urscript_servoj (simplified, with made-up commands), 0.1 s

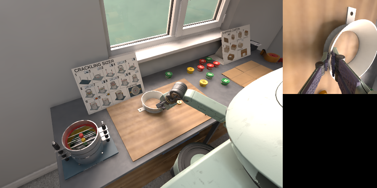R joints 95 81 -81 128 -104 81 -62, 648 -192 44, 41 3 -91, 91 7 41, 6. Torso joints 604. Base. Camera 180 211 736, 64 -35 -69, -48 -88 0
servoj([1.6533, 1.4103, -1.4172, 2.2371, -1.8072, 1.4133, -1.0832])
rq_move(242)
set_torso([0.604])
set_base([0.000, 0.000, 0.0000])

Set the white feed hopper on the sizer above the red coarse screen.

servoj([1.6514, 1.4170, -1.4056, 2.2366, -1.7959, 1.4183, -1.0816])
rq_move(255)
set_base([0.000, 0.000, -0.0001])
